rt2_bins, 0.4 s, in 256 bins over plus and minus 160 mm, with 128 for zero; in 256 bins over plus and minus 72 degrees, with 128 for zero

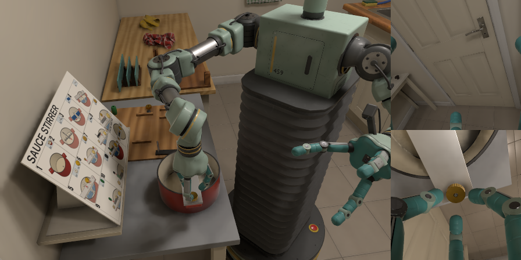R 550 -33 155, -1 0 -100, 0 100 0, 36, tips 0 -26 147, 22 13 147, -22 13 147. L 518 288 394, 94 -34 -7, -33 -94 7, 142, tips 0 82 147, 71 -41 147, -71 -41 147. Base. Camera 926 350 788, -57 -54 -62, -67 74 -3

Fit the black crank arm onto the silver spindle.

0 128 128 128 128 128 128 0 128 90 126 161 147 126 94 147 126 128 128 128 128 128 128 0 128 128 128 128 128 128 128 128 128 128 128 128
